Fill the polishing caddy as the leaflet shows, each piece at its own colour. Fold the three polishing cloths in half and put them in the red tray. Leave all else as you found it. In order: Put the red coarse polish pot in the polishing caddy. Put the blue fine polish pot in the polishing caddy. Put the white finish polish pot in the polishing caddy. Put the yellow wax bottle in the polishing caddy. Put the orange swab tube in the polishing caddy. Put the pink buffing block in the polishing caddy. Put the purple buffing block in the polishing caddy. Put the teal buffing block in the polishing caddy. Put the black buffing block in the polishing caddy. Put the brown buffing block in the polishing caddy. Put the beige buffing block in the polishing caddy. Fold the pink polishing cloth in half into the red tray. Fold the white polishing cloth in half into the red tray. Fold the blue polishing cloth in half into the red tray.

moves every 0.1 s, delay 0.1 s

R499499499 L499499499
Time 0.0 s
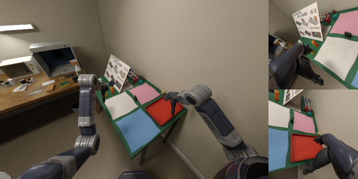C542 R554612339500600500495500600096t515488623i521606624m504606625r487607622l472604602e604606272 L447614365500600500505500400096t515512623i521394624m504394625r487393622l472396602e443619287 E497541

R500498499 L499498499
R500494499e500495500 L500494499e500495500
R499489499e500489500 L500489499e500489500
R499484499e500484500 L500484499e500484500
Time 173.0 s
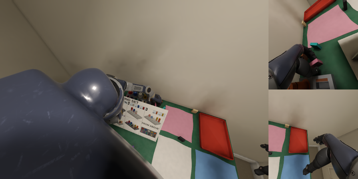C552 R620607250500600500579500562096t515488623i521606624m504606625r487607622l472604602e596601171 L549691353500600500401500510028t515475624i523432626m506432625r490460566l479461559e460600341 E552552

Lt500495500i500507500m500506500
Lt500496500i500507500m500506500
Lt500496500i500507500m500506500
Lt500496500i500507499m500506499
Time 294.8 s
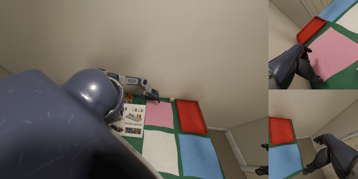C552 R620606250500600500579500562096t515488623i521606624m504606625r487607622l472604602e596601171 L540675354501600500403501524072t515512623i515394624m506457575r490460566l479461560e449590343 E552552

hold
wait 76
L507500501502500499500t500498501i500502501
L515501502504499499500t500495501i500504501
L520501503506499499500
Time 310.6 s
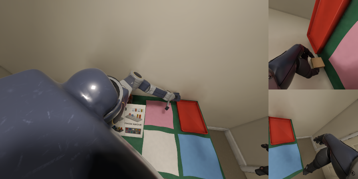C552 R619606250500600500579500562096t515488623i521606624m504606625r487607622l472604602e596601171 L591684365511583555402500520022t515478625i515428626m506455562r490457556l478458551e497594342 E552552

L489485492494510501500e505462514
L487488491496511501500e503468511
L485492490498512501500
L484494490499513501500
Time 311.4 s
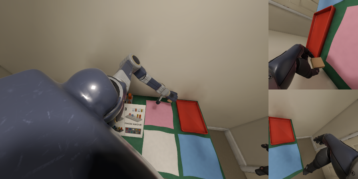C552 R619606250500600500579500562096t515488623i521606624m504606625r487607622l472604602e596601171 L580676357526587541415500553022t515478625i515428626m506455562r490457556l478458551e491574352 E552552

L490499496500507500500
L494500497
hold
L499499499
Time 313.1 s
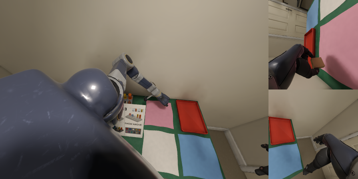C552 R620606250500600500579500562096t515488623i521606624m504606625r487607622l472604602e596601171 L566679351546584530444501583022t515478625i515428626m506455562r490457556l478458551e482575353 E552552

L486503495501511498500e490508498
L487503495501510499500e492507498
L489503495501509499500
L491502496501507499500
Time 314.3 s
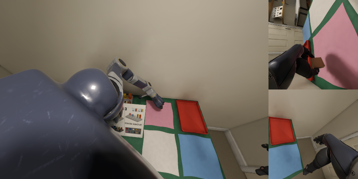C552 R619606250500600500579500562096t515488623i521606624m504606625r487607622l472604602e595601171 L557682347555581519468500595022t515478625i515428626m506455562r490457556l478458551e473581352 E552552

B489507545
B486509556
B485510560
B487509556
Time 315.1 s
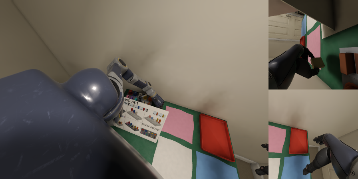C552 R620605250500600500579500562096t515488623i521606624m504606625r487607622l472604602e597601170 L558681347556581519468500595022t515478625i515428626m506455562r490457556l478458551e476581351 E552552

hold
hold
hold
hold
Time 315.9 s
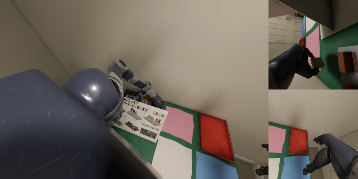C552 R620605250500600500579500562096t515488623i521606624m504606625r487607622l472604602e596601171 L557683347556581516473500596022t515478625i515428626m506455562r490457556l478458551e475582351 E552552

L495508500500509499500e506512495
L496509500500510499500e507515494
L497508499500508500500e508514494
L498508499501505500500e507512495
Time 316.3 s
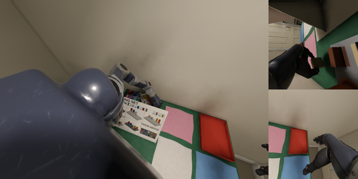C552 R620605250500600500579500562096t515488623i521606624m504606625r487607622l472604602e596601171 L555687347559581507487500599022t515478625i515428626m506455562r490457556l478458551e477589349 E552552

L499507500501503500500e505510495
L500506499e503509496
hold
hold
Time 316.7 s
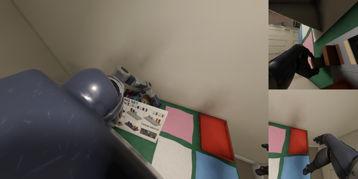C552 R620605250500600500579500562096t515488623i521606624m504606625r487607622l472604602e596601171 L555690347559581506490500599022t515478625i515428626m506455562r490457556l478458551e478592347 E552552

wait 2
Lt501493499i501507499
Lt499500500i500501500
Lt500502500i500498500
Lt500503500i500497500
Lt500503500i500496500
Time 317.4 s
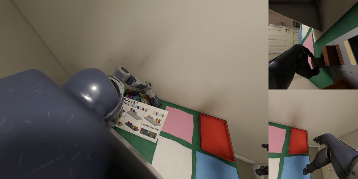C552 R620605250500600500579500562096t515488623i521606624m504606625r487607622l472604602e596601171 L555689347559581506490500599025t514480625i515426626m506455562r490457556l478458551e477592347 E552552

Lt500507500i500493500m500501503r500501502l500501501
Lt500507500i500493500m500501506r500504503l501503503
Lr500501505l500502505
Li500498500m500500506r500501504l500501503
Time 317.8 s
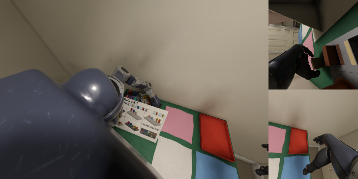C552 R620605250500600500579500562096t515488623i521606624m504606625r487607622l472604602e596601171 L555689347559581506490500599035t514487625i515419626m506456567r490460559l479461554e478592347 E552552

Lm500500506r500500507l500500502
Lr500501505l501500502
Lm500500503r500500504
Lt501500500
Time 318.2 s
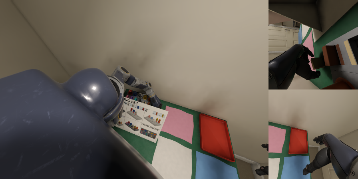C552 R620605250500600500579500562096t515488623i521606624m504606625r487607622l472604602e596601171 L555689347559581506490500599036t515488625i515418626m506456574r490459566l479461557e478592347 E552552

Ll500500502
hold
L499496499500499500500l500500502
L499490499500498500500
L499485499500497500500
L498485499500497500500
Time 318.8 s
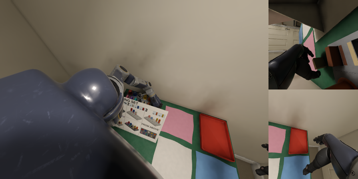C552 R620605250500600500579500562096t515488623i521606624m504606625r487607622l472604602e596601171 L555686347559581508487500599036t515488625i515418626m506456574r490459566l479461559e475589349 E552552

L498488499499495501500
L499491499498492503500
L501493499498490505500
L501494500497489505500
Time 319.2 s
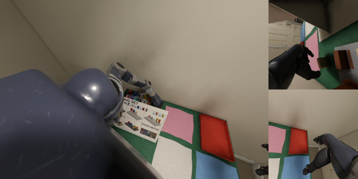C552 R620605250500600500579500562096t515488623i521606624m504606625r487607622l472604602e596601171 L555682347554583512476501597036t515488625i515418626m506456574r490459566l479461559e472584350 E552552

L500494499497488506500
L500494500497488507500
L501494500496487507500
L502495500496487506500
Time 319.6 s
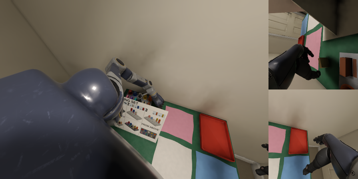C552 R620605250500600500579500562096t515488623i521606624m504606625r487607622l472604602e596601171 L555680347544588516461503592036t515488625i515418626m506456574r490459566l479461559e472581352 E552552

L501496500497487506500
L501496501497488506500
L501497501497489506500
L502498501497489506500
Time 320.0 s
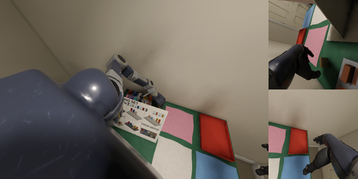C552 R620605250500600500579500562096t515488623i521606624m504606625r487607622l472604602e596601171 L555679348532593519444503582036t515488625i515418626m506456574r490459566l479461559e474576353 E552552

L501498501497490505500
L501498501498492504500
L501499501498493504500
L501499502498493503500
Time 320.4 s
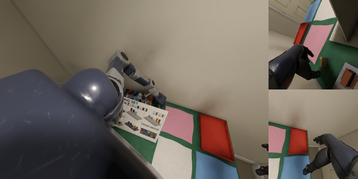C552 R620605250500600500579500562096t515488623i521606624m504606625r487607622l472604602e596601171 L556678349522596519432501574036t515488625i515418626m506456574r490459566l479461559e477572354 E552552

L501499501499495502500
L500499500
hold
hold
Le497503499
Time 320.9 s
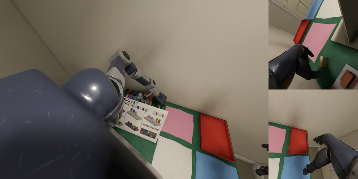C552 R620605250500600500579500562096t515488623i521606624m504606625r487607622l472604602e596601171 L556678349518597519428500569036t515488625i515418626m506456574r490459566l479461559e480570354 E552552

Le494508499
Le489512498
Le487515497
L499499499e486516496
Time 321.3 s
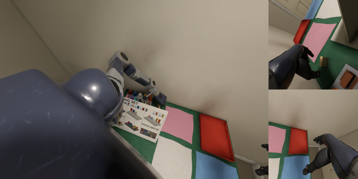C552 R620605250500600500579500562096t515488623i521606624m504606625r487607622l472604602e596601171 L556678349518597519428500570036t515488625i515418626m506456574r490459566l479461559e475575353 E552552

Le486518495
Le487518494
Le488519493
Le489521492
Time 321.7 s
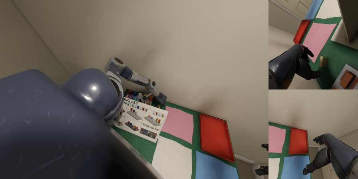C552 R620605250500600500579500562096t515488623i521606624m504606625r487607622l472604602e596601171 L556678349518597518428500570036t515488625i515418626m506456574r490459566l479461559e470581352 E552552

Le489522490
Le489524488
Le493517491
hold
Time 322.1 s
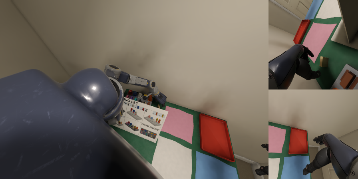C552 R620606250500600500579500562096t515488623i521606624m504606625r487607622l472604602e596601171 L556679349518597518428500569036t515488625i515418626m506456574r490459566l479461559e464592346 E552552

hold
hold
Li500499500m500500501
Lt500505501i502494501m500500510
Lt500513501i505485501m499489532
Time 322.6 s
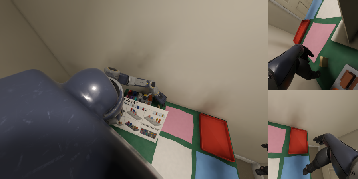C552 R620605250500600500579500562096t515488623i521606624m504606625r487607622l472604602e596601171 L556679349518597519428500570037t515488625i515418626m506456574r490459566l479461559e464592346 E552552

Lt500520499i506483500m499460547
Lt500519497i506486498m500447540
Li505490497m501450519
Lm501471503
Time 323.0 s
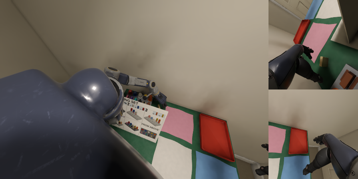C552 R620605250500600500579500562096t515488623i521606624m504606625r487607622l472604602e596601171 L556678349518597519428500570087t515509624i522400626m505414625r490459566l479461559e464592346 E552552

Lm501487499
hold
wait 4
Li500496499
L499500499500499500500t500498501i500498499m500502500
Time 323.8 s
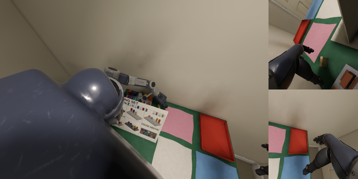C552 R620605250500600500579500562096t515488623i521606624m504606625r487607622l472604602e596601171 L556678349518597519428500570096t515512623i524398626m506394625r490459566l479461559e464592346 E552552

L499500499499497501500
L500499499498494502500t500495501i500503500m500504500
L501499499497493502500i500502501
L500500499497492501500t500494501i500505501m500505500
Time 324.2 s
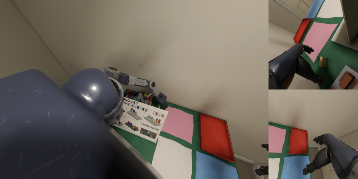C552 R620605250500600500579500562096t515488623i521606624m504606625r487607622l472604602e596601171 L556679349516597518425500566096t515510624i524397625m506396625r490459566l479461559e464591347 E552552

L500500500497490502500i500503501m500501500
L500500499496489502500t500493502i500505501m500503501r500500499l500500499
L500500498495489502500t500495500i500503499m500505500r500501500l500500501
L500500499496488503500i500508499m500510500
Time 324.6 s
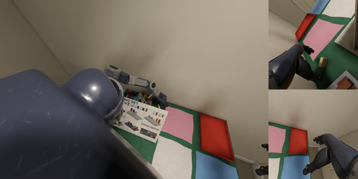C552 R620605250500600500579500562096t515488623i521606624m504606625r487607622l472604602e596601171 L556679349511598514416501555089t515504625i524402626m506400625r490459566l479461559e465589348 E552552

L500500499496488503500t500496499i500505499m500504500r500500501
L501500499496489502500t500497500i500500501m500502500r500499500l501500499
L500500500496490502500t500498500i500504500m500504500l501500500
L500499499497492502500t500496500i500504500
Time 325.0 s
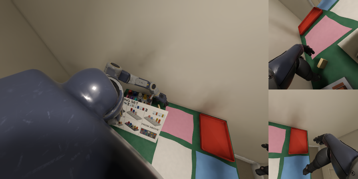C552 R620605250500600500579500562096t515488623i521606624m504606625r487607622l472604602e596601171 L556679349505599509408501539076t515498625i524408626m506407626r490460566l479461560e467586349 E552552

L500499499498493502500i500508499m500505500e504496502
L500499499498494501500t500497500i500503500m500505500
Lt500497500i500503500
L499500499500499500500t500499500i500501500m500501500
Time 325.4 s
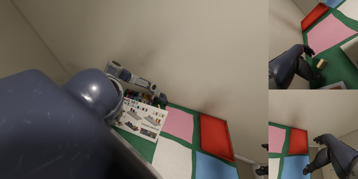C552 R620605250500600500579500562096t515488623i521606624m504606625r487607622l472604602e596601171 L556679348501600505404500528066t515494625i524414626m506413625r490459566l479461560e468584350 E552552

Lt500495500i500503500m500502500r500500499l500500499
Lt500498500i500501500m500501500r500501500l499500500
L499499500500500500500t500497500i500502500m500503500l500500499
L499500499499498500500r500500501l500500501
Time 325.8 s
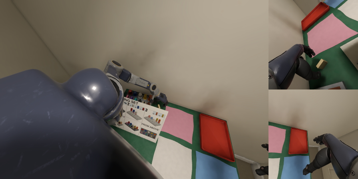C552 R620605250500600500579500562096t515488623i521606624m504606625r487607622l472604602e596601171 L556679348501600505404500527060t515491625i523416626m506415625r490460566l479461559e468584350 E552552

L500500499499495500500t500497500i500502500r499500500l501500500
L500501498498493500500t500492499i500504499m500504499r500499498l500500498
L500501498497492500500t500496500i500505500m500505500r499500500l500500499
L500501499497492500500t500496500i500504500m500505500r500500501l500500501
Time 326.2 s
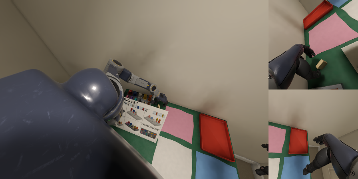C552 R620605250500600500579500562096t515488623i521606624m504606625r487607622l472604602e596601171 L556680348501600502402500519052t515486624i523420625m506419625r490460565l479461559e469582351 E552552

L500501499498491500500t500498500i500501500m500501500r500500501l500500501
L499502498498491500500t500493499i500503499m500502499r500500499l500500499
L500501498498492500500t500496500i500505500m500505500r501500500l501500500
L500500499498494500500t500496500m500504500r500500501
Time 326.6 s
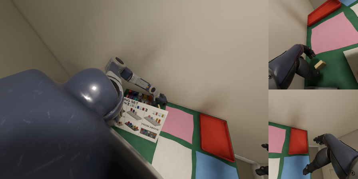C552 R620605250500600500579500562096t515488623i521606624m504606625r487607622l472604602e596601171 L557681347501600498400501506043t515481624i523423625m506422625r490460565l478461559e471579352 E552552

L500500499498495500500m500504501r500500501l500500501
Lt500497500m500501500
Lt500492499i500503500m500503500r500500497l500500498
Lt500498500i500501500m500501500r500500499l501500500
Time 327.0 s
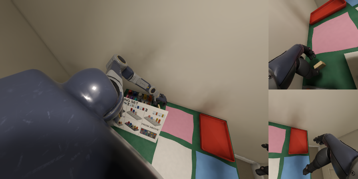C552 R620605250500600500579500562096t515488623i521606624m504606625r487607622l472604602e596601171 L557681347500600496400500500035t515477624i523428625m506427625r490460566l478461559e474577353 E552552

Lt500502500r500500501
L499500499i500499500r500500502l500500501
L499503499r500500501
L499506499
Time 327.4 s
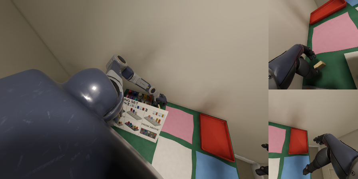C552 R620605250500600500579500562096t515488623i521606624m504606625r487607622l472604602e596601171 L557682347500600496400500500036t515478624i523428625m506428625r490460566l479461560e474578353 E552552

L499509499500500501500
L499511498
L499511498
L499510498
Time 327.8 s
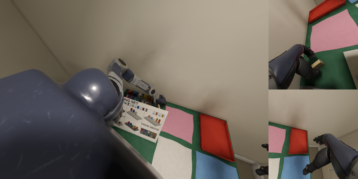C552 R620605250500600500579500562096t515488623i521606624m504606625r487607622l472604602e596601171 L557686347499600496400499500036t515479624i523428625m506428625r490460566l479461560e474581352 E552552

L499509500501500500500
L499507499
L499503499
hold
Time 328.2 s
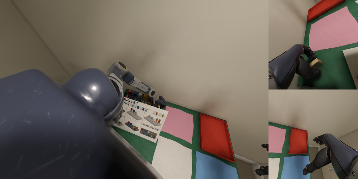C552 R620605250500600500579500562096t515488623i521606624m504606625r487607622l472604602e596601171 L556690347499600497400499501036t515479624i523428625m506428625r490460566l479461560e474585350 E552552

hold
Lt500496500i500504500m500505500
hold
Lt500496500i500504500m500505500
Lt500497500i500504500m500505500
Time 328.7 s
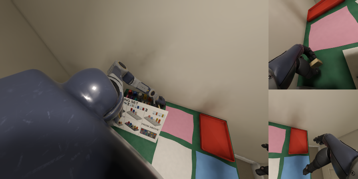C552 R620605250500600500579500562096t515488623i521606624m504606625r487607622l472604602e596601171 L556690347499600497400499500029t515475624i523431625m506432625r490460566l479461560e474585350 E552552

Lt500497500i500504500m500505500
Lt499497500i500504500m500505500
Lt499497500i500505500m500505500
Lt500496500i500505500m500505500
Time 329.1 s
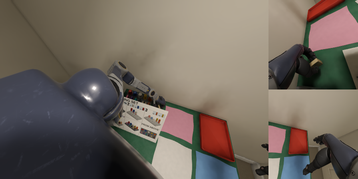C552 R620605250500600500579500562096t515488623i521606624m504606625r487607622l472604602e596601171 L556690347499600497400499500021t515472624i523436625m506438625r490460566l479461560e474585350 E552552

Lt500496500i500505500m500505500
Lt500496500i500505500m500505500
Lt500496500i500505500m500505500
Lt500499500i500501500m500501500
